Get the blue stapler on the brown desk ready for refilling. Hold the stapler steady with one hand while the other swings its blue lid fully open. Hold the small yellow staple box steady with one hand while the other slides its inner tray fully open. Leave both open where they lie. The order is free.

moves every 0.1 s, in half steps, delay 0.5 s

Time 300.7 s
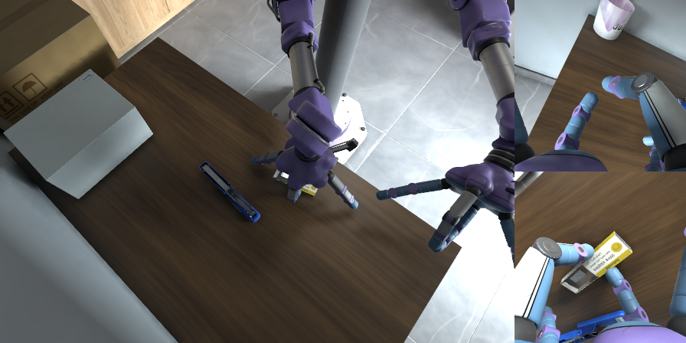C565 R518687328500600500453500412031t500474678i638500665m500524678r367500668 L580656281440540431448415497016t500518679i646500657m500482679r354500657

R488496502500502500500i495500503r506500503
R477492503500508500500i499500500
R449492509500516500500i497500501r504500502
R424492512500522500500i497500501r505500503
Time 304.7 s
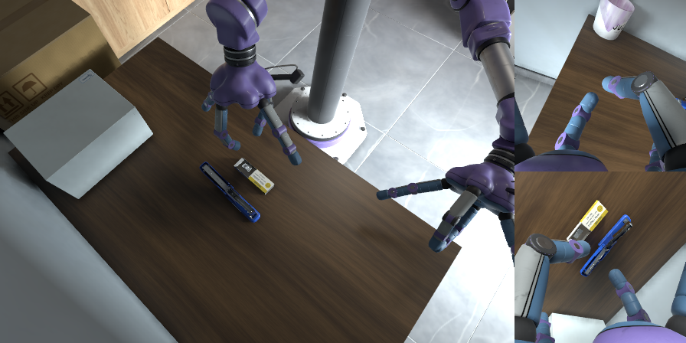C565 R484650342499593462430473434045t500467679i646500658m500532679r354500658 L580656281440540431448415497016t500518679i646500657m500482679r354500657

hold
hold
hold
hold
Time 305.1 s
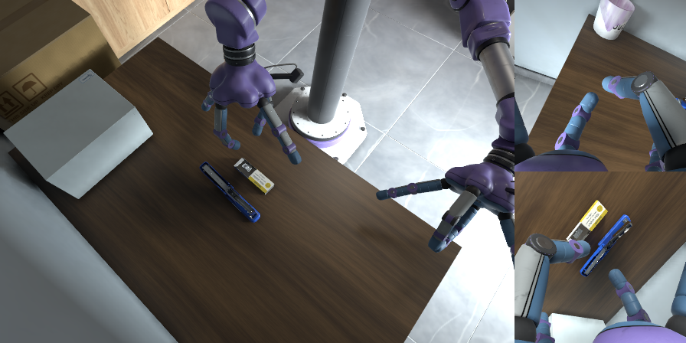C565 R484650342499593463430473434045t500467679i646500658m500532679r354500658 L580656281440540431448415497016t500518679i646500657m500482679r354500657

hold
hold
hold
hold
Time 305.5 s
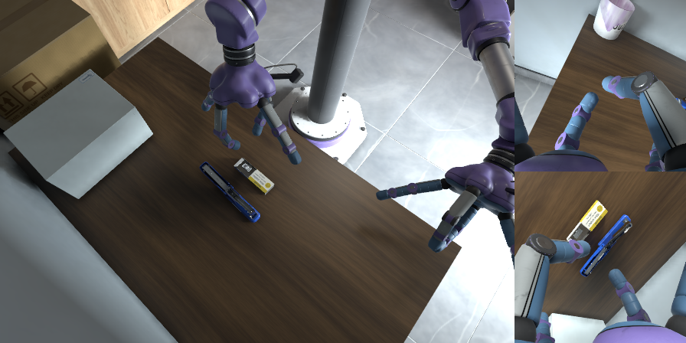C565 R484650342499593463430473434045t500467679i646500658m500532679r354500658 L580656281440540431448415497016t500518679i646500657m500482679r354500657

hold
hold
hold
hold
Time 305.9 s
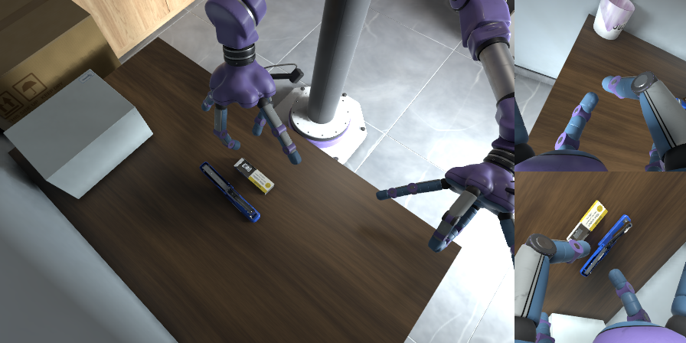C565 R484650342499593463430473434045t500467679i646500658m500532679r354500658 L580656281440540431448415497016t500518679i646500657m500482679r354500657

done
